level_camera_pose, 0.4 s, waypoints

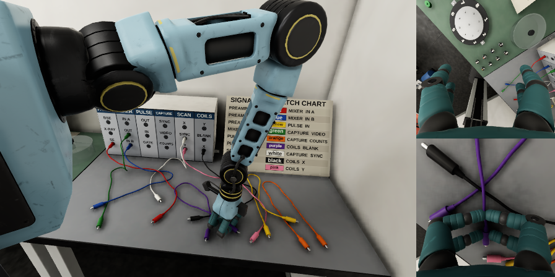R 64 527 419, -3 100 2, 64 0 77, 0, tips 19 -5 107, 19 6 107, -19 11 106, -19 -10 107. L -661 158 548, 0 100 0, 69 0 73, 112, tips 19 66 131, 19 -66 131, -19 -66 131, -19 66 131. Base. Camera 520, 1 48 88, 100 -3 0
R516632355497600502564500577000t500500500i500500500m500500500r500500500 L335540387500600500569500573112t500500500i500500500m500500500r500500500 B500500500

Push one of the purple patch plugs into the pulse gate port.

R516623355497600502564500577000t500509493i500486487m500485488r500515488
